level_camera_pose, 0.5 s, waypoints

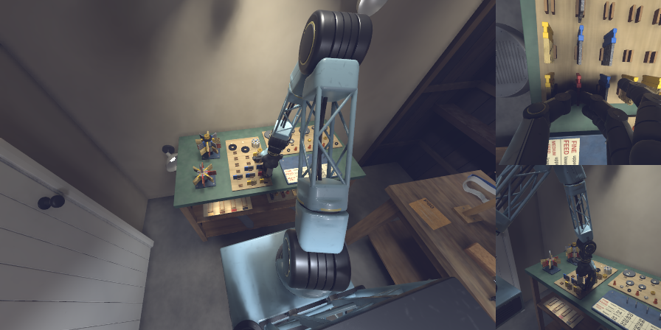R 103 850 624, -14 99 7, -16 -9 98, 0, tips 0 -13 177, 30 79 178, 0 10 178, -30 19 178. Camera 904, 0 79 62, 100 0 0
R526713406486599507484491598000t500500500i500500500m500500500r500500500

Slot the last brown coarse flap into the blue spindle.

R515689405485599502453491588000t500507497i500501500m500489496
